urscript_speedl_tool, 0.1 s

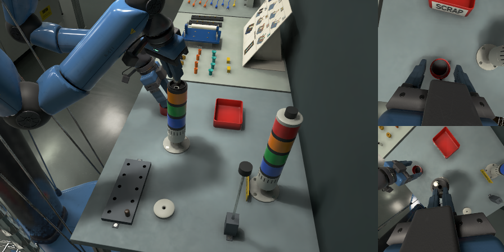R -27 398 616, 23 93 29, 79 0 -61, 11. L -65 617 797, 48 88 -6, -13 0 -99, 68. Base. Camera 1503, 2 69 72, 100 -2 0

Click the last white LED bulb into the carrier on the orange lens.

speedl(in_tool([0.000, 0.000, 0.000, 0.00, 0.00, 0.00]), a=5) # right
rq_move(254) # right
speedl(in_tool([0.000, 0.000, 0.000, 0.00, 0.00, 0.00]), a=5) # left
rq_move(70) # left
set_base([0.000, 0.000, 0.00])
